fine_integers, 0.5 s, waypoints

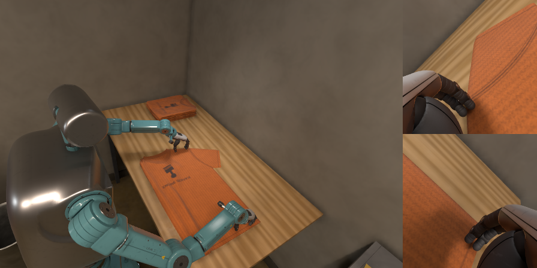R 646 -303 826, 0 0 -100, 100 0 0, 59, tips 15 10 124, 21 84 125, 4 84 125. L 644 309 826, 1 0 -100, -100 0 -1, 59, tips 15 -10 124, 21 -84 126, 4 -84 125. Base. Camera 75 -666 1788, 48 65 -59, 84 -53 10
64578,-30271,82596,22229,22153,26,5931,1478,982,12431,2145,8424,12536,393,8401,12516,64434,30947,82581,-22191,22125,-74,5900,1496,-991,12439,2135,-8371,12555,404,-8410,12526,0,0,0

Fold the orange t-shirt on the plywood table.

64592,-30303,81743,22231,22153,24,5971,1492,950,12432,2140,8443,12537,398,8461,12518,64451,30959,81741,-22189,22125,-69,5928,1507,-958,12440,2131,-8391,12556,409,-8392,12528,-5,19,-1
